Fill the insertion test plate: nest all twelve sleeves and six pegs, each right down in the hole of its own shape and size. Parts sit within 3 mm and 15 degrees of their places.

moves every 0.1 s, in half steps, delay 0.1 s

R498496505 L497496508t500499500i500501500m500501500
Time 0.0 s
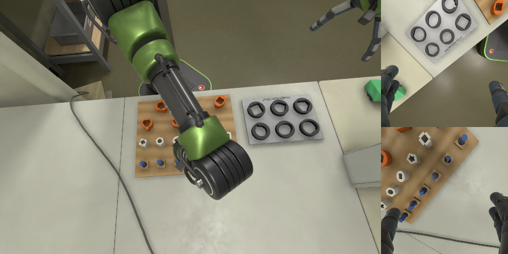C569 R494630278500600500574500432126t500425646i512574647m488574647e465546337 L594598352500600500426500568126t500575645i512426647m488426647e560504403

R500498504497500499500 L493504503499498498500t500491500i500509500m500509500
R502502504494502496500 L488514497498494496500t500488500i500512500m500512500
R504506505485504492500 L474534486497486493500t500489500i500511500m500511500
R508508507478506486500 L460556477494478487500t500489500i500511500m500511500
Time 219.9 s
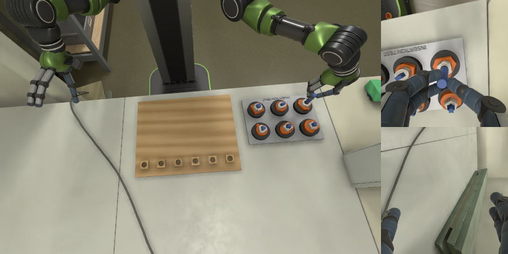C569 R391618326484553416490415448126t500425646i512574647m488574647e412610441 L606654343494600501598506480006t500511645i512489646m488488646e535609410

L498506501
L498504501
L498506501
L498508501
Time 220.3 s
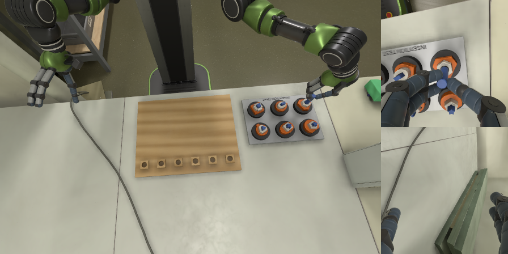C569 R391618326484553416490415448126t500425646i512574647m488574647e412610441 L606655343493600501598507480006t500511645i512489646m488488646e536609410

L499512503
L499518503
L499520503
L498522501
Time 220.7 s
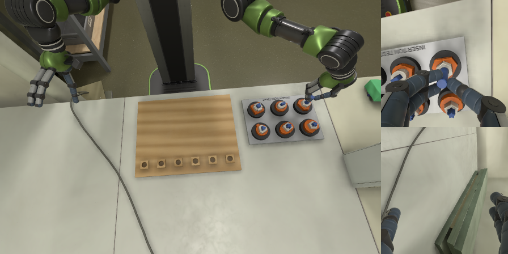C569 R391618326484553416490415448126t500425646i512574647m488574647e412610441 L606658343493600501598507480006t500511645i512489646m488488646e536609410

L498522501
L498522501
L499522503
L499518503
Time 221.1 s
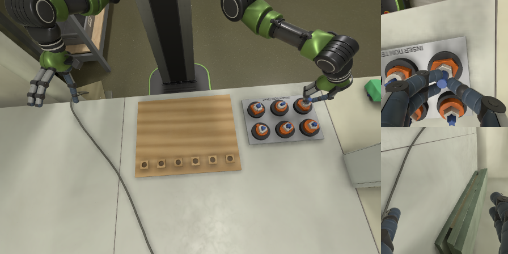C569 R391618326484553416490415448126t500425646i512574647m488574647e412610441 L606662343493600501598507480006t500511645i512489646m488488646e535609411

L499514503
hold
hold
hold
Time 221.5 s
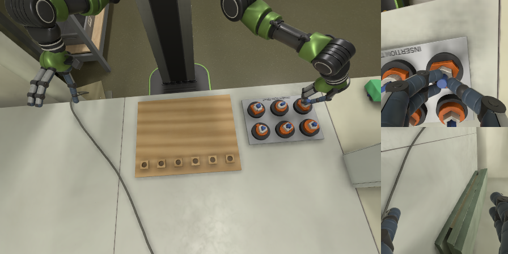C569 R391618326484553416490415448126t500425646i512574647m488574647e412610441 L606664343493600501598507480006t500511645i512489646m488488646e535609411

hold
Lt500498499i500502499m500502499
Lt500499500i500501500m500501500
Lt500501500i500498500m500498500
Lt500503500i500497500m500497500
Lt500504500i500496500m500496500
Lt500503500
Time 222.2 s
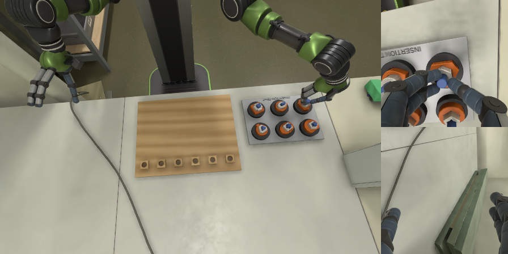C569 R391618326484553416490415448126t500425646i512574647m488574647e412610441 L606664343493600501598507480010t500514645i512487646m488486646e535609411

Lt500502500
Lt500502500
L500492500i500499500
L500478500m500499500
L499454503
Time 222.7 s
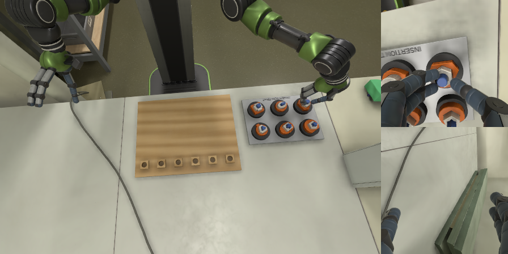C569 R391618326484553416490415448126t500425646i512574647m488574647e412610441 L606664343493600501598507480016t500517645i512484646m488484646e535609411

L497424504
L493398508t500509500i500491500m500491500
L486380513t500517500i500483500m500484500
L472388529
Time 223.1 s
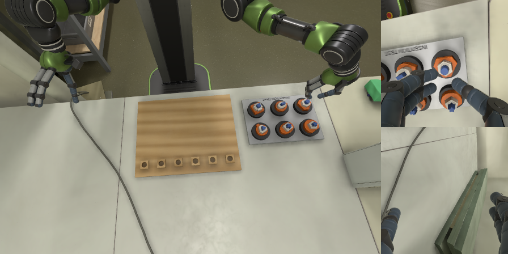C569 R391618326484553416490415448126t500425646i512574647m488574647e412610441 L606651343494600501598506480025t500522645i512480646m488479646e535609410

L455416545t500509500
L446450554
L452478549i500499500
L466492536
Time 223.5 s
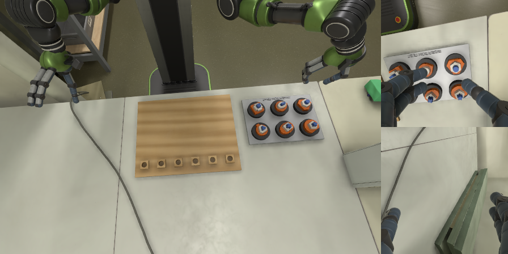C569 R391618326484553416490415448126t500425646i512574647m488574647e412610441 L598637350494600500598506480050t500534645i512467646m488467646e532610414

hold
hold
hold
hold
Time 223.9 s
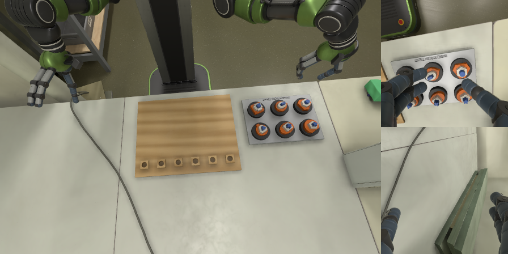C569 R391618326484553416490415448126t500425646i512574647m488574647e412610441 L595637353494600501598507480050t500534645i512467646m488467646e529611417

hold
hold
hold
hold
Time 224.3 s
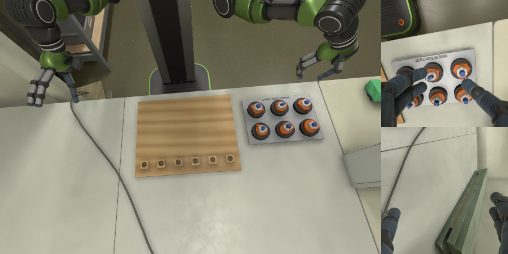C569 R391618326484553416490415448126t500425646i512574647m488574647e412610441 L595637353493600501598507480050t500534645i512467646m488467646e529611417

hold
hold
hold
hold
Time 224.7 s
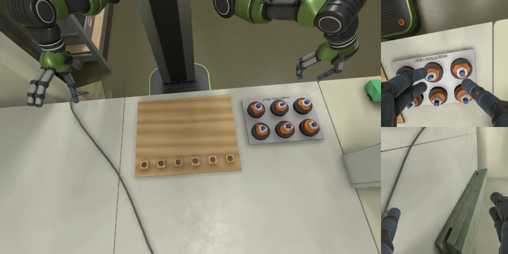C569 R391618326484553416490415448126t500425646i512574647m488574647e412610441 L595637353493600501598507480050t500534645i512467646m488467646e529611417

done
